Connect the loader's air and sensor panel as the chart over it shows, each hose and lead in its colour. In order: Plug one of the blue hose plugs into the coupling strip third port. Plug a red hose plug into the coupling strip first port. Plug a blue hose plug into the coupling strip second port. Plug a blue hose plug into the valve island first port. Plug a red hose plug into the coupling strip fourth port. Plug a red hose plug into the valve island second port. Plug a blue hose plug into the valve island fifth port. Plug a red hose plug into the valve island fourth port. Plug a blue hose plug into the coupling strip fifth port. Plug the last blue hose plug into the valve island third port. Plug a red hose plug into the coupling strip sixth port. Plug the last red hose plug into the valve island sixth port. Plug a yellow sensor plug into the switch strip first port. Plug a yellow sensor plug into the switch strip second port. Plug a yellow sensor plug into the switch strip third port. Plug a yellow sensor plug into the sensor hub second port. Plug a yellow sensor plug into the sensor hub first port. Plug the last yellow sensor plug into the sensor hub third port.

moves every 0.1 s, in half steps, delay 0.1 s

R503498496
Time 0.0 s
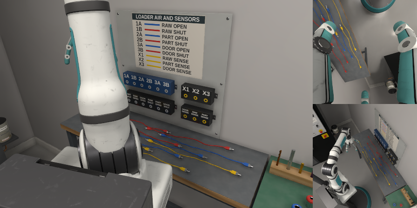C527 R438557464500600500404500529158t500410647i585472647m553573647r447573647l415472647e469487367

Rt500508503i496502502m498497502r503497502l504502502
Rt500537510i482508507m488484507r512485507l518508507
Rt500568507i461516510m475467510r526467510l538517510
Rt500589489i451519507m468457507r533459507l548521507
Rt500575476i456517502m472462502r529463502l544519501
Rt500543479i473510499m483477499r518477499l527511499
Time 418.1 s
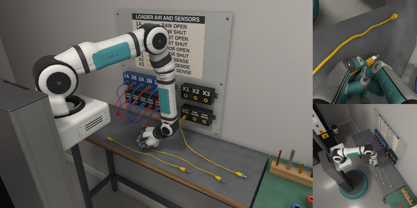C527 R472685504441568544538475589013t500494644i486504620m515522608r494509648l520507592e494542467

R501494494
R506488489
R515482478500502500500
R527476470500504500500
R538474461500508500500
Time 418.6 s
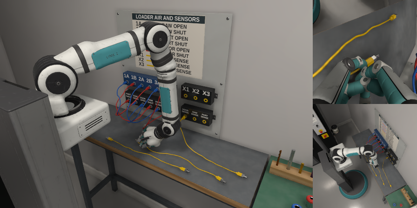C527 R476682500442568545539475589013t500494644i486504620m515522608r494509648l520507592e495539462

R547476456500510500500
R551476457500514500500
R550474461500518500500
R551470469498522498500
R552466479496528497500
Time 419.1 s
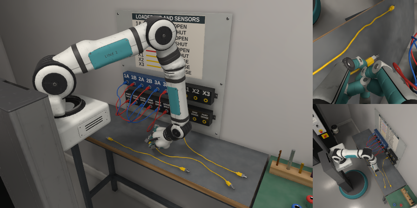C527 R490675489450569553552475582013t500494644i486504620m515522608r494509648l520507592e499532449

R552464489494532499500
R551462495494534499500
R551462497494536499500
R549462497494536499500
R544464502496536497500
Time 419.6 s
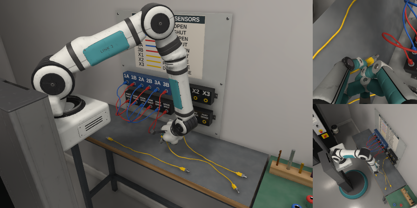C527 R507664488472573563578479559013t500494644i486504620m515522608r494508648l520507592e497522442

R540468506496536497500
R533474509496536499500
R526476514496536499500
R524478516496536499500
R524476516496536499500
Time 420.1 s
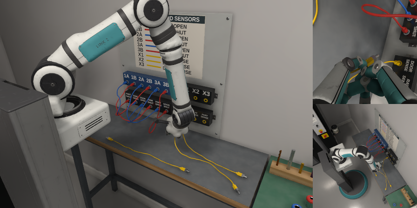C527 R516658492493575566592480532013t500493644i486504620m515522608r494508648l520507592e492513442

R524478516496536499500
R524480516496536499500
R526482518494536499500
R525486520494536499500
R527492522494536501500
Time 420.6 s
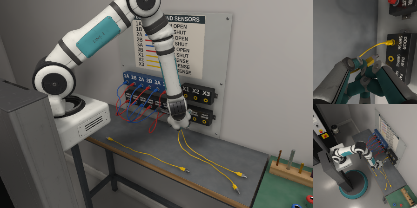C527 R524653497516578560598481500013t500494644i486504620m515522608r494508648l520507592e486507448

R527500524494536501500
R528508528496530501500
R528512532498520502500
R527514534498512500500
R525516534
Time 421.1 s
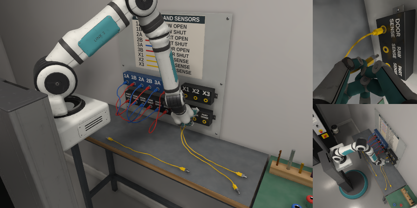C527 R533656505528581552596482477013t500494644i486504620m515522608r494508648l520507592e484510456

R518514527
R512506518
hold
R500498500
R498498498
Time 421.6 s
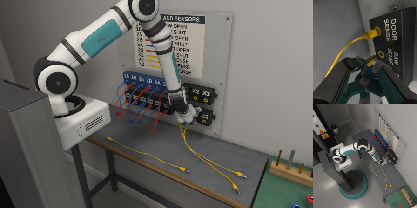C527 R536658510528581552596482477013t500493644i486504620m515522608r494508648l520507592e485513459

hold
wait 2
R502500502507500497500
R503500505513502494500
R504500503
R502498500503500496500
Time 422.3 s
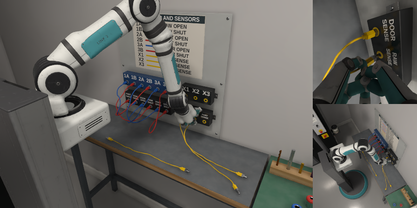C527 R536659511530577556595481475013t500494644i486504620m515522608r494508648l520507592e486515459

R502498502
R500498502
R502498502
R502498502
R500498502
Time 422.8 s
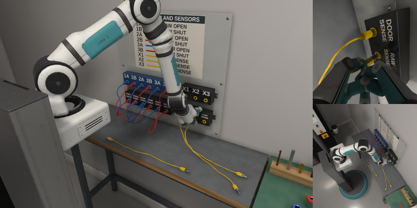C527 R537659512531577556595480475013t500494644i486504620m515522608r494508648l520507592e486515459

hold
R500498500502500500500
hold
hold
R505496507
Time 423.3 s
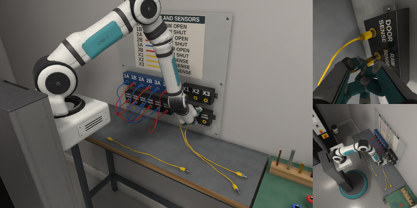C527 R537659512531576557595480475013t500493644i486504620m515522608r494508648l520507592e486515459

R512496516
R515496520
R515498522
R515496520t500507495r506496495
R515498518r509497495
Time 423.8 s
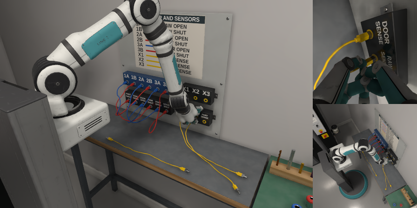C527 R539658515531577556595480475014t500492645i486504620m515522608r492507648l520507592e486516460

Rt500509494r511497494
R510498512t500510493r515494491
R506498503t500512492r517492490
R501498496t500514491r517493490
R501498496
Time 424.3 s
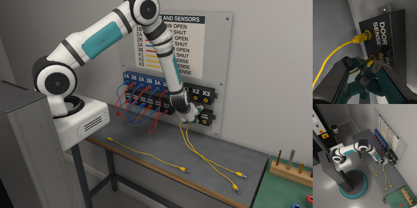C527 R539658515531577556595480475013t500494643i486504620m515522608r493509647l520507592e486516460

hold
hold
Rt500486503r496503500
Rr493505501
Rt500486503r492504500
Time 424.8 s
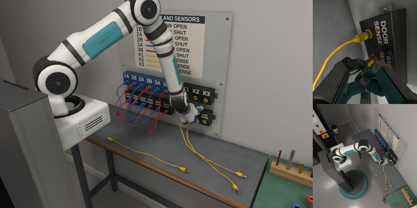C527 R539658514531576557595480475016t500490644i486504620m515522608r494510646l520507592e486516460

Rt500495500r496502500
Rt500502499r501499500
Rt500504499r503498500
Rt500504500
Rt500502501
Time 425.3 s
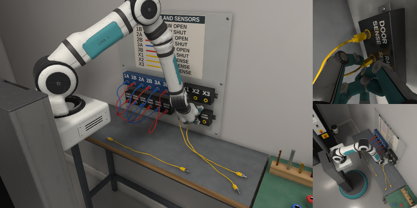C527 R539658515531576557595480475023t500485645i486504620m515522608r491513647l520507592e486516460

Rt500500501
hold
hold
R495490495t500501500
R492482489
R489474478500506500500t500501499
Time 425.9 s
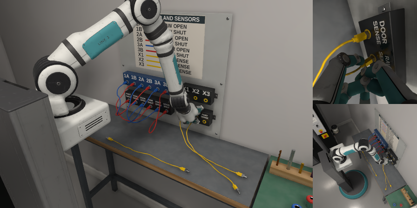C527 R538656514531576557595480475021t500486646i486504620m515522608r491512647l520507592e486514459

R486470470500512500500
R485472461500520500500
R484480455500528500500
R485486451500534500500
R487490452500536500500
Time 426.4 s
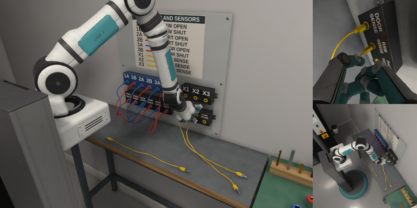C527 R535651504541576550589480458021t500487645i486504620m515522608r491512647l520507592e481506456

R485492451500536498500
R485496453500536498500
R484502457500536498500
R482508459500536498500
R480514461501536496500
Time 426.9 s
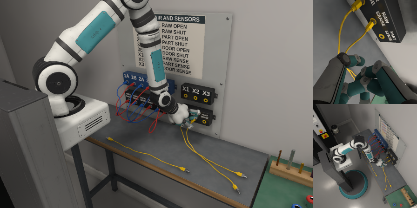C527 R532650491556575534569480430021t500487645i486504620m515522608r491512647l520507592e478504458

R481518463501536496500
R481518463501536496500
R479518463501536496500
R481518465501536496500
R481518463500536498500
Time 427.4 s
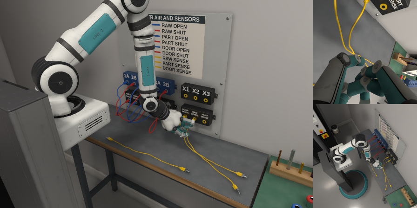C527 R527655480567573513541479411021t500487645i486504620m515522608r491512647l520507592e477509466

R481518463500534498500
R481518463499536496500
R481518463499536496500
R481520467499536496500
R482524469499536496500
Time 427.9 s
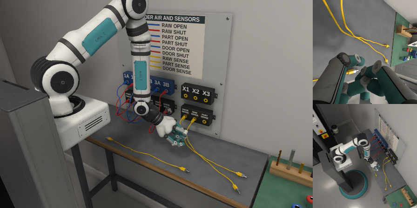C527 R522661469569571487504478402021t500487645i486504620m515522608r491512647l520507592e476515474

R480530473498536498500
R479540479500536498500
R478546485498534498500
R478546487498532498500
R479542489498530498500
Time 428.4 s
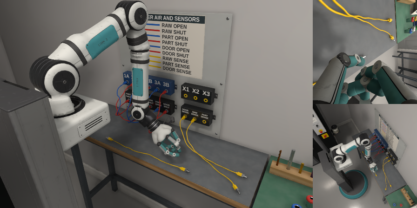C527 R517671463564569466475478406021t500487645i486504620m515522608r491512647l520507592e475527483

R485530492498522498500
R491518495500514500500
R497508495
R498502498500502500500
hold
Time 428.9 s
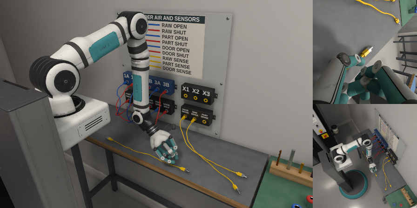C527 R514677462559568457461477411021t500487645i486504620m515522608r491512647l520507592e474533486

R500498498
hold
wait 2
R501498496
hold
hold
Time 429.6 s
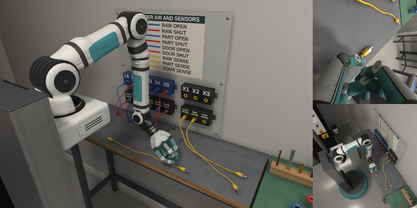C527 R514677461559568456460477411021t500487645i486504620m515522608r491512647l520507592e475533486

hold
R509508493500502502500
R518518488498506502500
R522522485498508502500
R520522485498508502500
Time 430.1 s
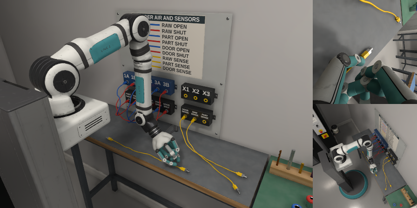C527 R518681459556568453457475413021t500487645i486504620m515522608r491512647l520507592e478536484

R512512490
hold
hold
R500498500
hold
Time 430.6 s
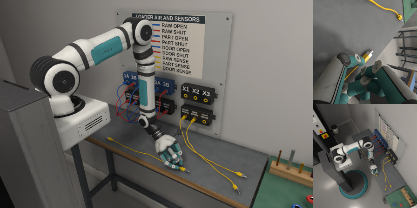C527 R518682459555568452456475414021t500487645i486504620m515522608r491512647l520507592e479538484

R503506496
R505512493
R505510493
R505506495
R503502494500498500500
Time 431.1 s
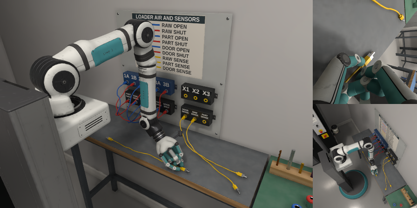C527 R520685458555568452456475414021t500487645i486504620m515522608r491512647l520507592e480540483

hold
R500498498
hold
hold
hold
R498500498
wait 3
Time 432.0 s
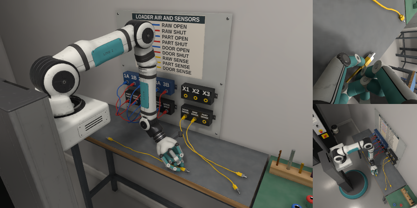C527 R520685457556568452457475413021t500487645i486504620m515522608r491512647l520507592e481541483

Rt500508500r505493499
hold
hold
Rt500509497r506491496
Rt500514492r507488493
Rt500516489r508485490
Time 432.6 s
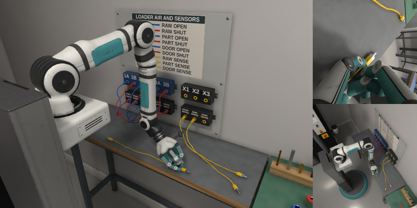C527 R520685458556568452457475413014t500493646i486504620m515522608r495509648l520507592e481541483

Rt500513491r507484490
Rt500511492r506483490
Rt500509493r505482490
hold
hold
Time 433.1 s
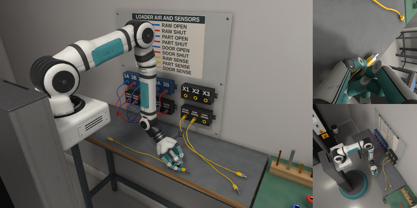C527 R520685457556568452457475413014t500493646i486504620m515522608r494509648l520507592e481541483

hold
hold
R498500500
hold
hold
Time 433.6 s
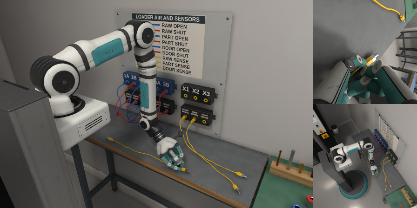C527 R520685458556568452457475413014t500491646i486504620m515522608r494507648l520507592e481541483

hold
R500492498
R502484498500498500500
R504472499502492500500
R506464499502484502500
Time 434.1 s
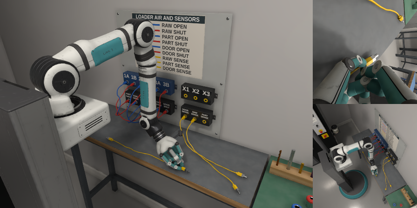C527 R520683458556568453458475413014t500491646i486504620m515522608r494507648l520507592e480537482

R510462501502476502500
R513464506504470503500
R513464508504468503500
R513466506504466503500
R515468506503464505500
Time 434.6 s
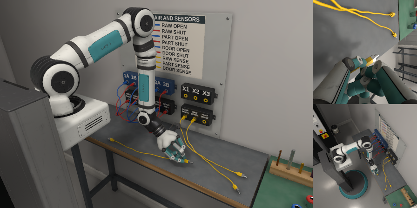C527 R523673460564571471482476404014t500492646i486504620m515522608r493507648l520507592e481526475

R515468506503462505500
R515468508503462505500
R514468512503464505500
R516470516503464507500
R517472521501464506500
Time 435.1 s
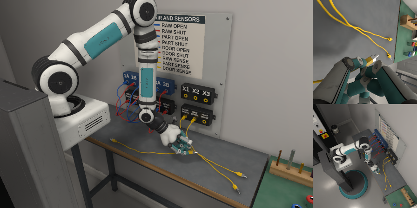C527 R528664464567574496518479404014t500492646i486504620m515522608r493507648l520507592e484515463

R519474525499464506500
R518476527499464506500
R518476529501464506500
R518476529501462506500
R518476529499462506500
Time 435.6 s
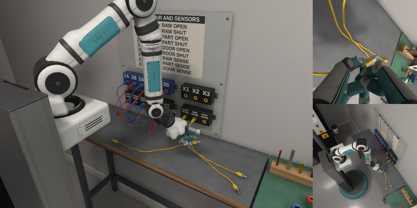C527 R533657474559578520554481418014t500491646i486504620m515522608r493506648l520507592e483507454

R518474529499464506500
R520478531499464504500
R519484533497464504500
R517492535497464504500
R517496537497464504500
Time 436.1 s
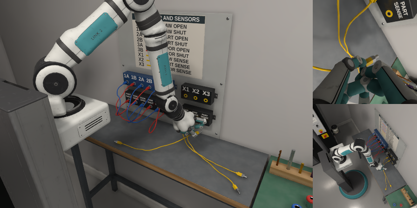C527 R538653482547581535577481440014t500492646i486504620m515522608r493507648l520507592e483504449

R517500539497464504500
R516502541497464504500
R518506541497470504500
R520510539498478502500
R522516540500486502500
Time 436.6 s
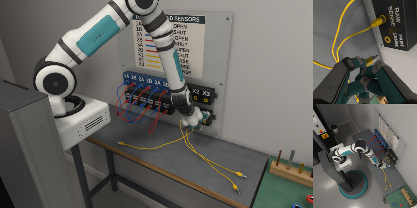C527 R543654494532584545593483467014t500492646i486504620m515522608r493507648l520507592e486509451

R523516538
R516512529
R510506518
R505502509500498498500
hold
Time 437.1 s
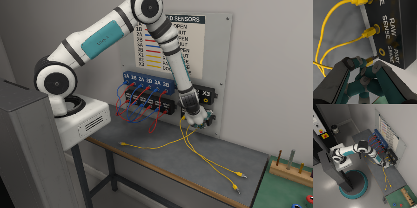C527 R548658502529584546594483471014t500492646i486504620m515522608r492506648l520507592e488514454

hold
hold
hold
hold
R496496497
